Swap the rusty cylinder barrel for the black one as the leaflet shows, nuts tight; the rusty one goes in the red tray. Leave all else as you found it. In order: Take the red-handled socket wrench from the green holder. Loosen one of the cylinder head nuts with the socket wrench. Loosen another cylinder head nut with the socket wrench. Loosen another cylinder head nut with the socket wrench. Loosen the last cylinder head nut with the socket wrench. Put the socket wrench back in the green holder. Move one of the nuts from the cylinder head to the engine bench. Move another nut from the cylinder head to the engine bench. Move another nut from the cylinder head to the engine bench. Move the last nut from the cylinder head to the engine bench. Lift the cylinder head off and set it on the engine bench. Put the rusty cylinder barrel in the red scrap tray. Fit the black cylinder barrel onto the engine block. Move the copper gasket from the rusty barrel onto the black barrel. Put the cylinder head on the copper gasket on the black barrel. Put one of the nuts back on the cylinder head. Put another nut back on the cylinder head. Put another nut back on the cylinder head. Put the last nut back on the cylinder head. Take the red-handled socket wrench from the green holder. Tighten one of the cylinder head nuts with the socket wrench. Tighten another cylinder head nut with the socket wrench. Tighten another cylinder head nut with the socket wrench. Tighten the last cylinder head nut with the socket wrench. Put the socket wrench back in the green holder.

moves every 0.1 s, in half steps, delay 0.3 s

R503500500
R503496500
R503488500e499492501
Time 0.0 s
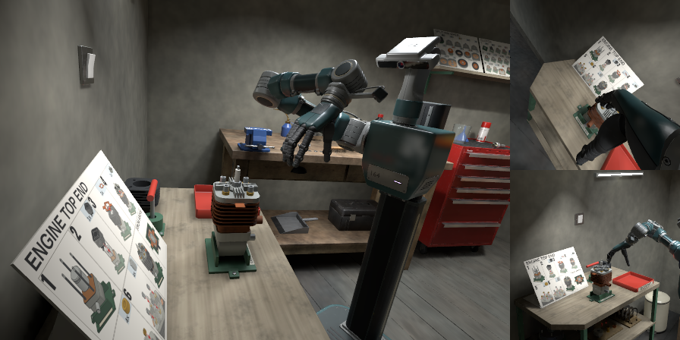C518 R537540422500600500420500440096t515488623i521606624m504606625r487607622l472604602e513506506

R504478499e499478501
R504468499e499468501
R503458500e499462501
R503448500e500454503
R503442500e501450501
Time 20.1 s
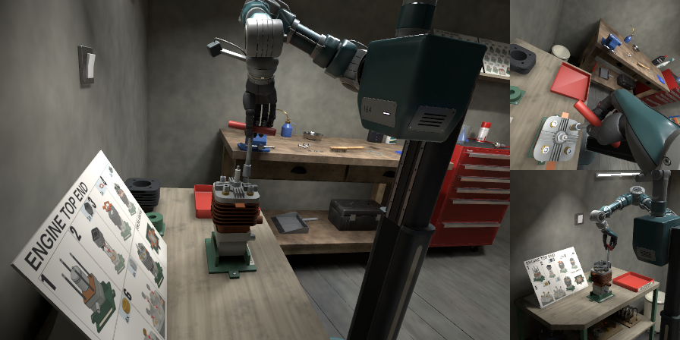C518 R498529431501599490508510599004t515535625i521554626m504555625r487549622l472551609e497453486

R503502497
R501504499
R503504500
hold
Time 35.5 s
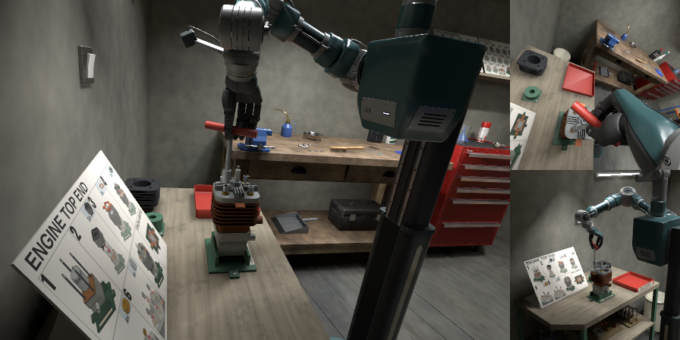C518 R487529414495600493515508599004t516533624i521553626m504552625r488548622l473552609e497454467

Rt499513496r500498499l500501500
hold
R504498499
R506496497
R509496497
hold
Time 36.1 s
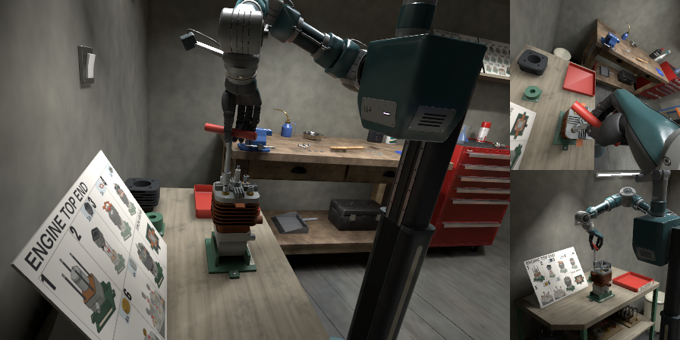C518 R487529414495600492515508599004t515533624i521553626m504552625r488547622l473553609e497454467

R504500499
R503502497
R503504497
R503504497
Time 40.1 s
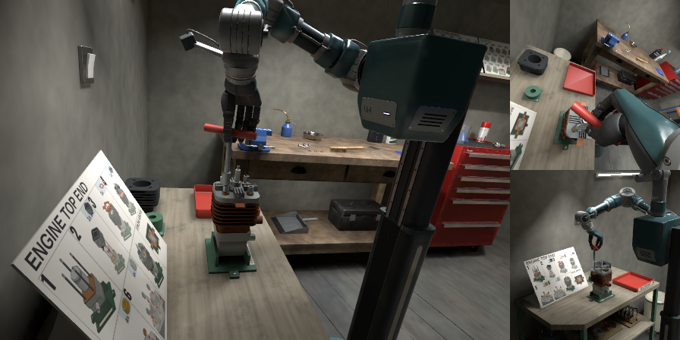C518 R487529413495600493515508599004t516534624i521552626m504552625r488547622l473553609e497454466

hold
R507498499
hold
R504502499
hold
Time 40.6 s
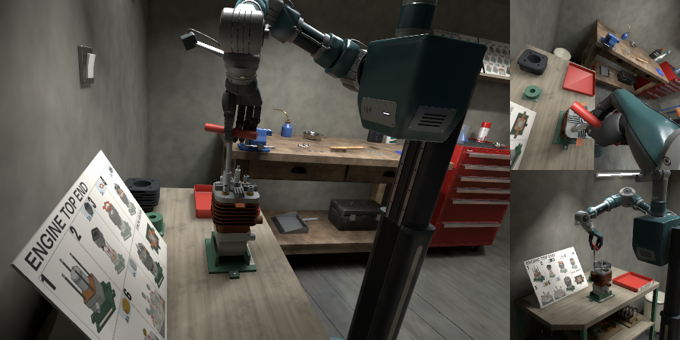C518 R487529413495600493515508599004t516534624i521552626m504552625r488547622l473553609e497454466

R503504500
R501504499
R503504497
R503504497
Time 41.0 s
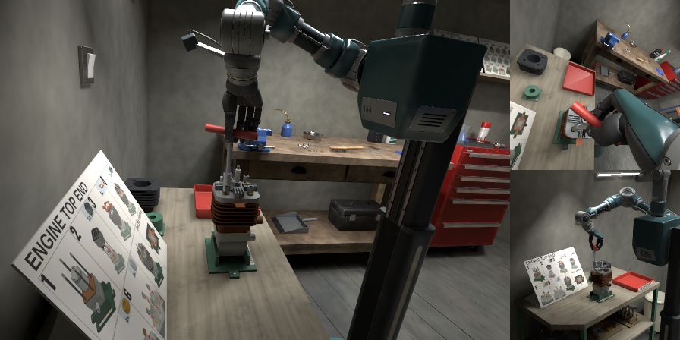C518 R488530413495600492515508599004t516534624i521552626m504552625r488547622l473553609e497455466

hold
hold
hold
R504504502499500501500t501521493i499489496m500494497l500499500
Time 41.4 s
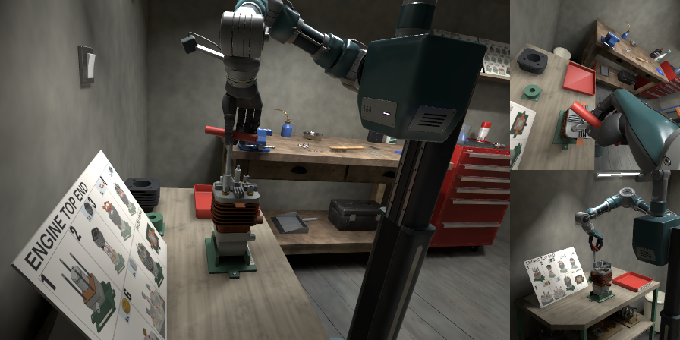C518 R488531413495600492515508599004t516534624i521552626m504553625r488547622l473553609e497455466

R504510504494502503500t502532486i498483492m500491495r501497498
R504512504t503534484i498481491m501490495r501496498
R504508502499496501500t503534484i497480491m501490495l501498499
R503504500500474500500i496482491
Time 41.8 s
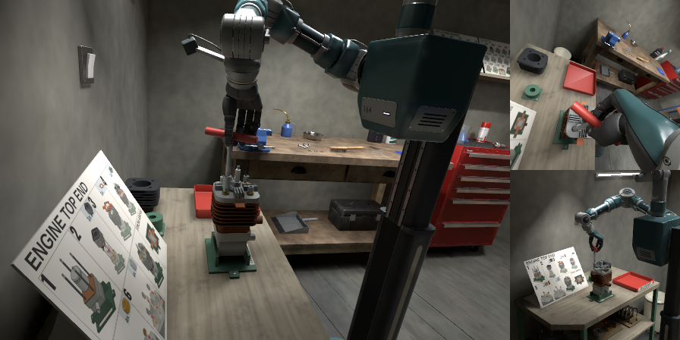C518 R488532413494599492515509598003t516534624i522552626m504552625r488547622l473553609e497455466

R500500497500448500500i497480490
R500498497500420500500e505482511
R500498497500402500500
R501498499501408499500
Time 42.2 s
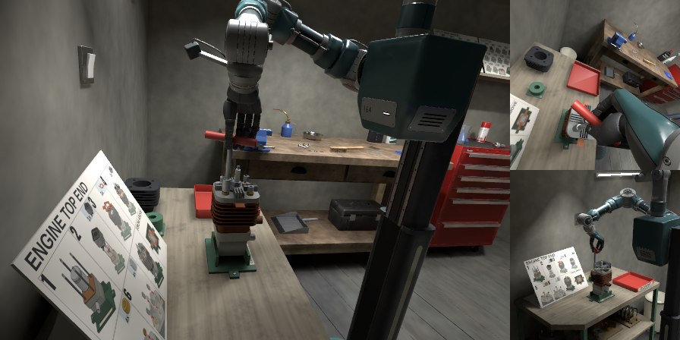C518 R488534414495599489504511599001t517536624i521552626m503550624r488546621l473552609e496456468

R501498499501428499500
R501498499501460501500
R503498497501484501500t501533483
R503498497500498500500
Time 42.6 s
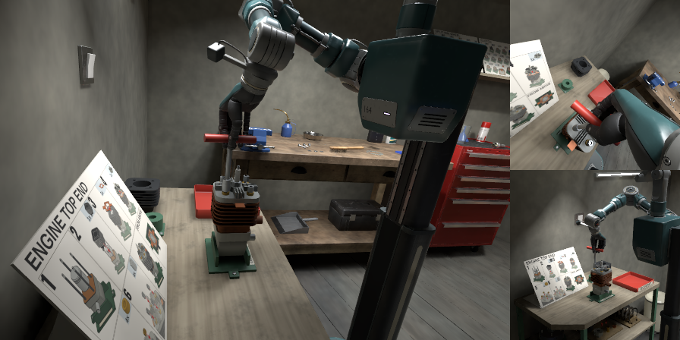C518 R487534413502599488444511582000t517536624i523552625m503549624r488546621l473552609e497453473

hold
Rt500525489i497484493m501495497
Rt500509497i499494498m501498499r500499499l500499500
Rt500499500i500501500m500501500r500501500l500501500
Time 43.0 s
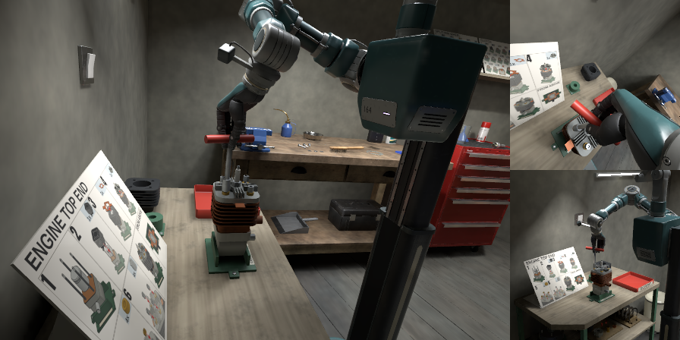C518 R487534413503599488435511575000t517536624i523552626m503549624r488546621l473552609e497452475

Rt500499500m500501500r500502500l500502500
Rt500499500i500501500m499502500r500502500
Rt499499500i500502500m500503500r500503500l500503500
Rt499495499i500509500m500508500r500507500l500506500
Rt498489500i500515499m500516501r499516500l499510500
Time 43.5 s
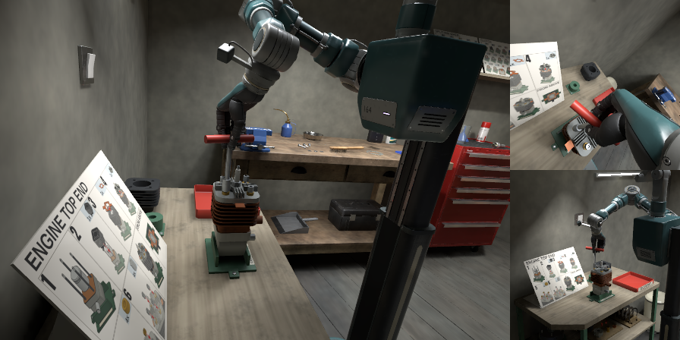C518 R487534413503599488435511575004t518533624i523554626m503550624r488548622l473553609e497452475

Rt498485500i499516499m501514501r500525501l499517501
Rt499490501i498512500m501514501r500518500l500512501
Rt499497500i498505500l500510500
Rm500505500l500505499
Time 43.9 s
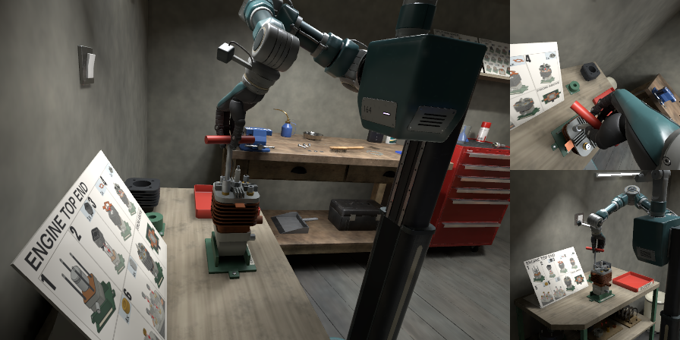C518 R487534413503599489435511575023t516526624i523565625m503562624r487560622l473562609e497452475

Rm500502500
hold
R500498497499500496500
R485488487493496476500
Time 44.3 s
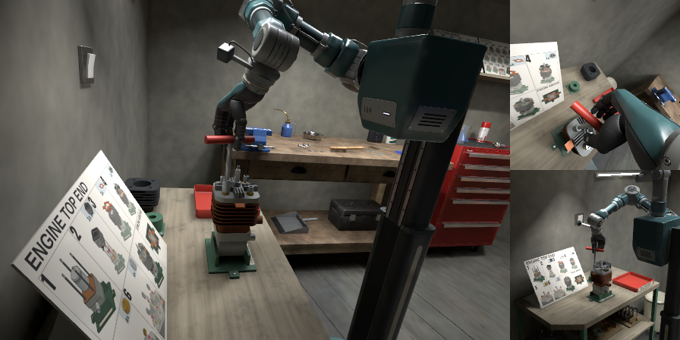C518 R487534413503599489435511575038t515520624i521573625m504573625r487574622l473575609e497452475

R467478477488492453500
R454474469484490440500
R455476471484490443500
R475484480489492463500
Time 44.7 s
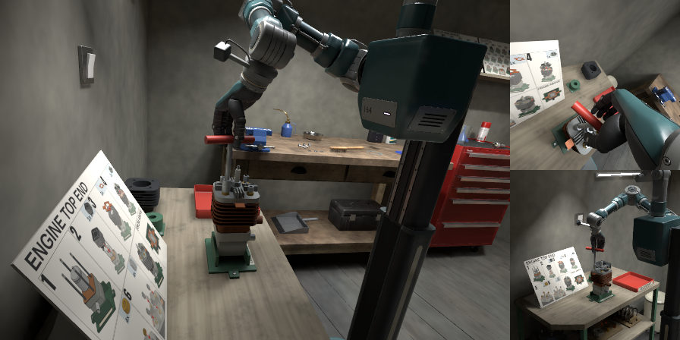C518 R486533412510599487435517574038t515520624i521573625m504573625r487574622l473575609e497453477

hold
hold
hold
hold
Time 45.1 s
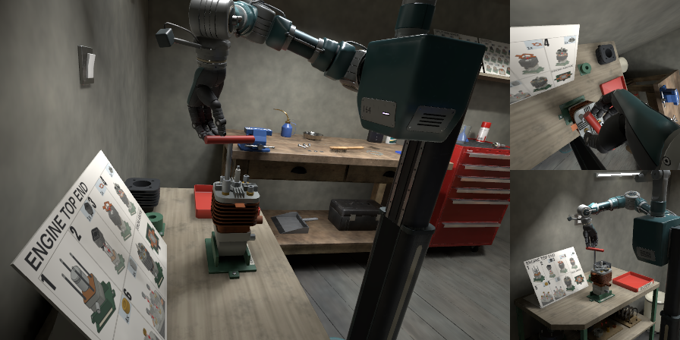C518 R479528407547586480443547567038t515520624i521573625m504573625r487574622l473575609e494461479

R514500451500508500500
R536500410500514500500e506500419
R579500421501516501500
R609498473501518501500
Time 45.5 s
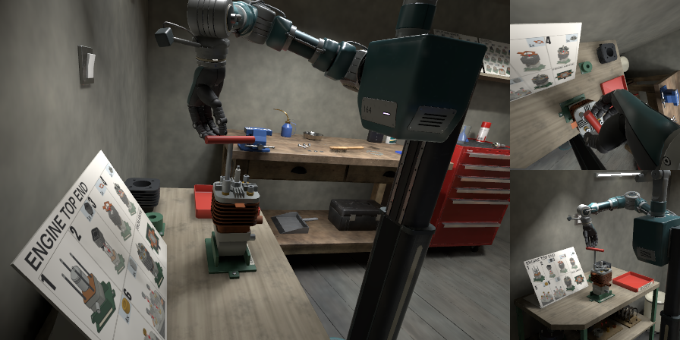C518 R479527407547586480443547567038t515520624i521573625m504573625r487574622l473575609e494461476

R604496545499518501500
R569496598497518500500
R506498619499518499500
R448500608500518497500e505504603
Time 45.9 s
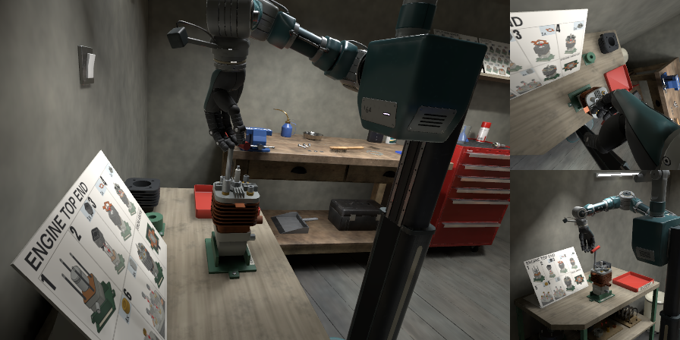C518 R496527394544586475451546574038t515520624i521573625m504573625r488574621l473575609e495458472

R403502560501516499500e502510551
R384500503501516499500e495514491
R402500439503516500500
R441500396501516501500
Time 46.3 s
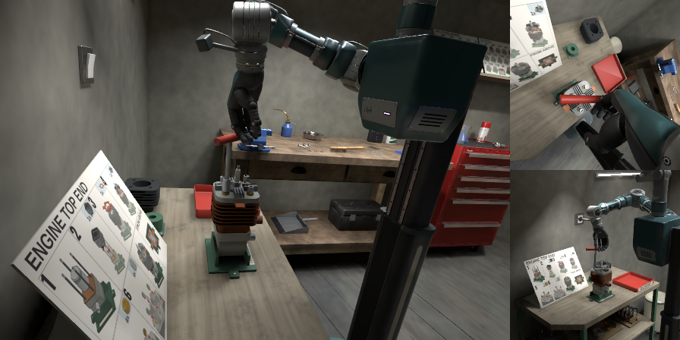C518 R496527414540586469460547578037t515520624i521572625m504573625r488574621l473575609e495457489

R508498384500516503500
R564498402500518503500
R604496455499518501500
R616498514499518501500e505476528
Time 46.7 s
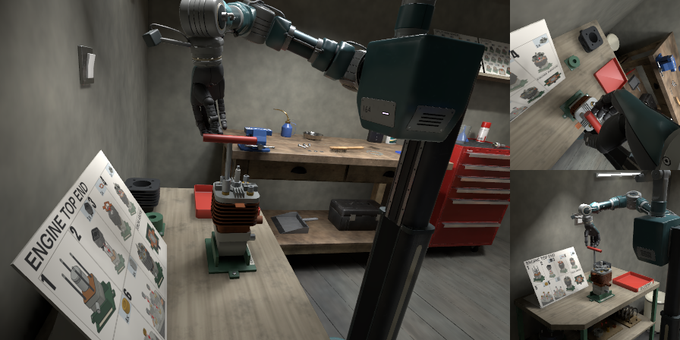C518 R476527406538586465470547583038t515520624i521573625m504573625r488574621l473575609e494461478

R586498575499518501500
R540498611499518499500
R475498613500516497500
R422500589501516499500
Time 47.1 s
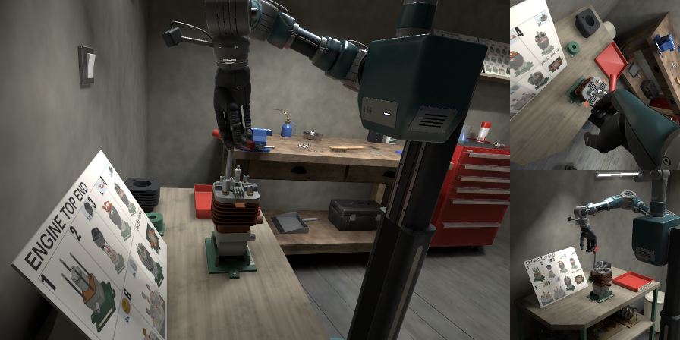C518 R493527395532586461480547586038t515520624i521573625m504573625r488574621l473575609e495458472

R390502530501516499500
R389500471500516500500e488516453
R424500415501516501500e488510406
R473498385501518501500
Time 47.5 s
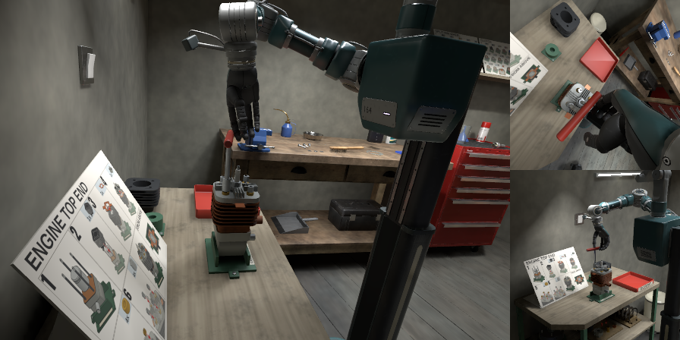C518 R487527418526586456493547588038t515520624i521573625m504573625r488574621l473575609e496459493

R540498392500518503500
R589498425500518503500
R612496490499518501500
R607496547499516499500
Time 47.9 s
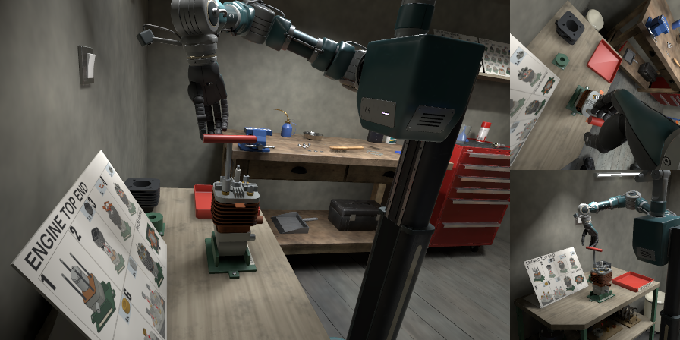C518 R474527403522586454502547588038t515520624i521573625m504573625r487574622l473575609e494460477

R563498597499516499500e506482599
R509500619500516500500e512488616
R447500604500518500500e511504595
R404500565501518499500e503516550
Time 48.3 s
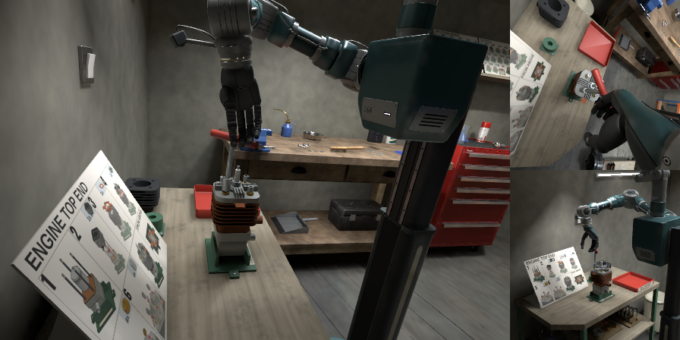C518 R493527398516586452513547587038t515520624i521573625m504573625r488574621l473575609e495457478

R387502498501516499500e490520481
R399500439500516500500e483516425
R450500396501516501500
R508498384501518501500
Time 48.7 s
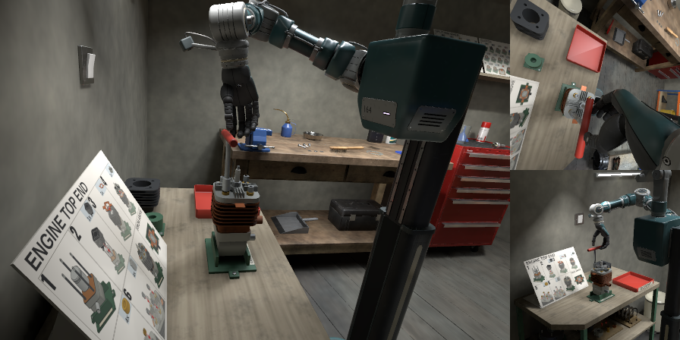C518 R482526419509586450525547585038t515520624i521573625m504573625r488574621l473575609e496458494

R571498410500518503500
R607496456500518503500
R614496524499516501500
R590498577499516499500
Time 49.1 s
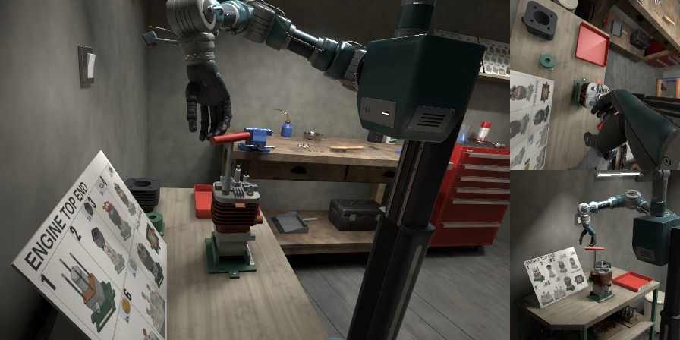C518 R473527401504586450534546582038t515520624i521573625m504573625r488574622l473575609e494460478

R536500612499516499500e515486613
R479500617499518499500e518498611
R426500576501518499500e509510567
R405502528507516499500e494516500
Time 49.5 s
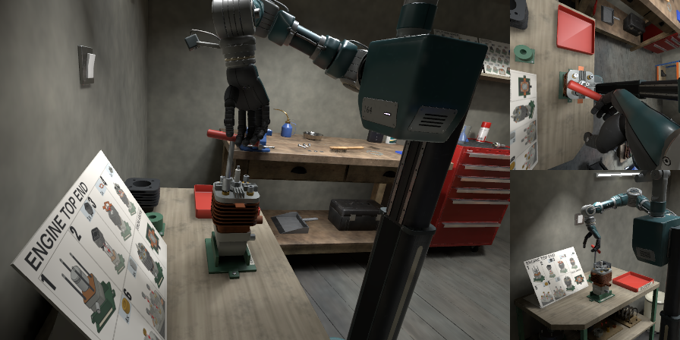C518 R494526406496586449544547576037t515520624i521572625m504573625r488574621l473575609e497455490

R448510483531508495500e485502420
R511518462557500490500
R549524456571496487500
R553524463570496489500
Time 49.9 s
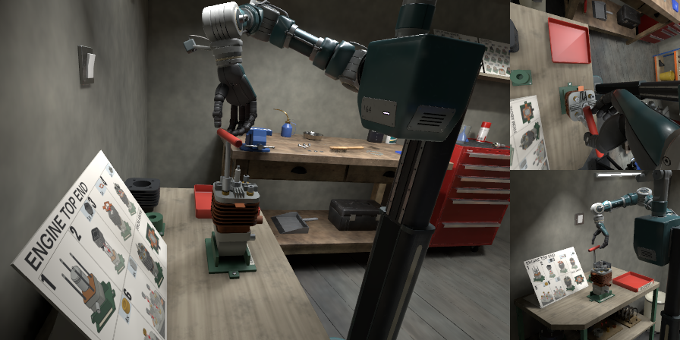C518 R481526420491586451553546571038t515520624i521573625m504573625r488574621l473575609e497456498

R536516480544498494500
R514506495517500498500
hold
hold
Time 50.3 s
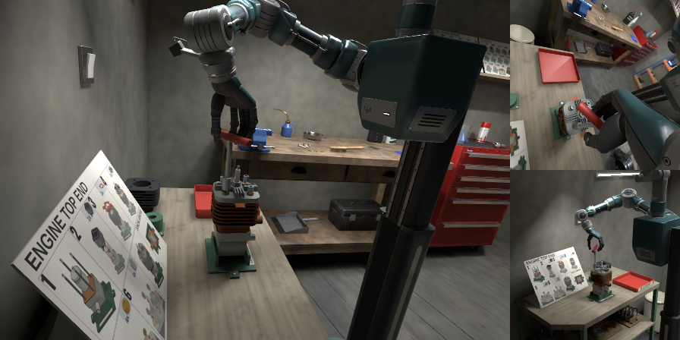C518 R486532414499600493554507584038t515520624i521573625m504573625r488574621l473575609e496457468

hold
hold
R503500494
hold
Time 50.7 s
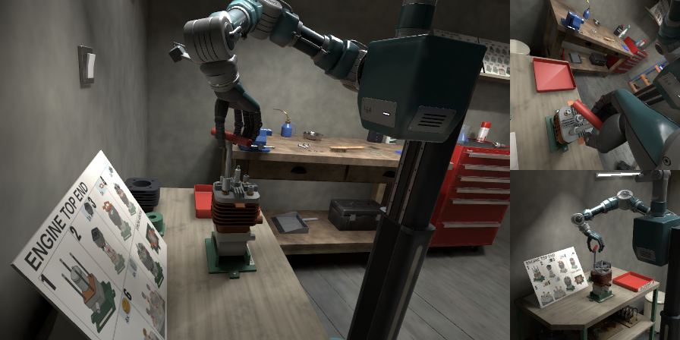C518 R488533414500600500554499584038t515520624i521573625m504573625r488574621l473575609e497458463

hold
hold
Ri500499500m500499500r500499500l500498500
Rt500504500i500496500m500496500r500495500l500494500
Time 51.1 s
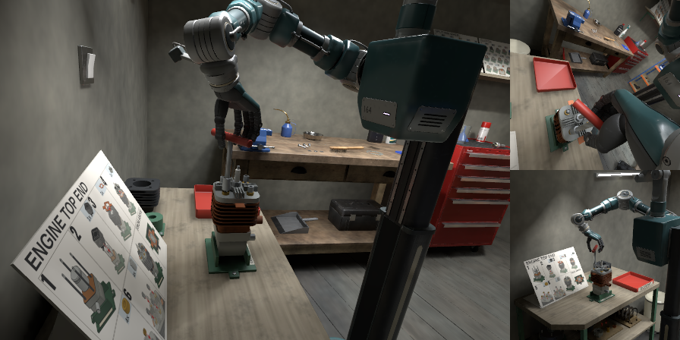C518 R488533413500600500554500584038t515520624i521573625m504573625r488574621l473575609e496458463

Ri500496500
Rt500504500i500496500m500496500r500495500l500495500
Rt500503500i500495500m500496500r500495500l500495500
Rt500503500m500496500r500495500l500495500
Rt500503500i500495500m500496500r500495500l500496500
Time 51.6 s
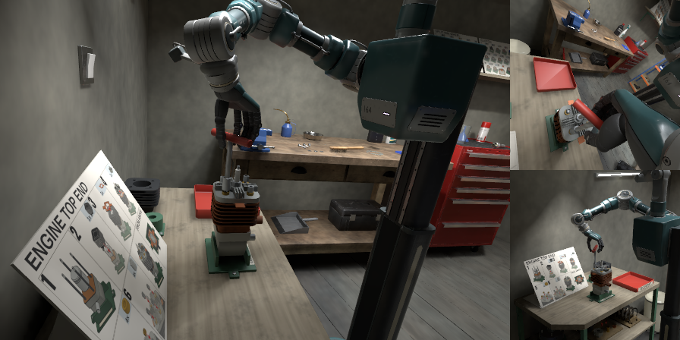C518 R488533413500600500554500584031t515523624i521569625m504569625r488569621l473570609e496458463

Rt500503500i500495500m500496500r500495500l500496500
Rt500503500i500495500m500496500r500495500l500496500
Rt500504500i500495500m500496500r500495500l500496500
Rt500504500i500495500m500496500r500495500l500496500
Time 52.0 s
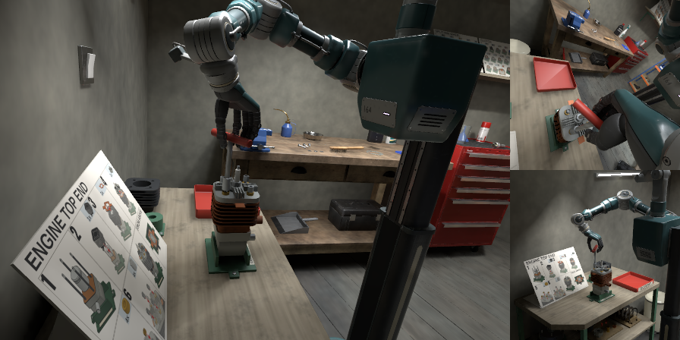C518 R488533413500600500554500584021t515527624i521563625m504564625r488562622l473564609e496458463

Rt500504500i500495500m500495500r500495500l500496500
Rt500504500i500495500m500495500r500495500l500496500
Rt500504500i500495500m500495500r500495500l500496500
Rt500502500i500497500m500495500l500496500
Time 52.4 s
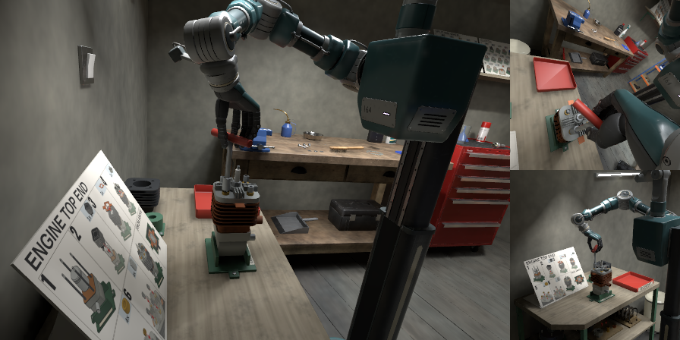C518 R488533413500600500554500584013t515531624i521558625m504560625r488557622l473560609e496458463

Rt500499500i500500499m500495500l500496500
Rt500504499i500496499m500501500r500497500l500495500
Rt500509498i500495498m500501499
Rt501511497i500494498m500500499
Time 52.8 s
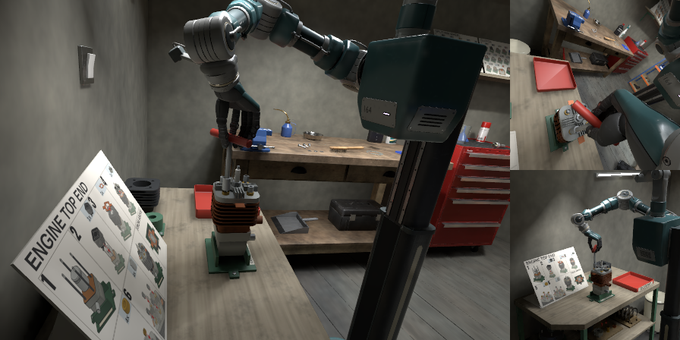C518 R488533413500600500554500584007t515532625i521555626m504553625r488551622l473554609e496458463

hold
Rt500509497
hold
hold
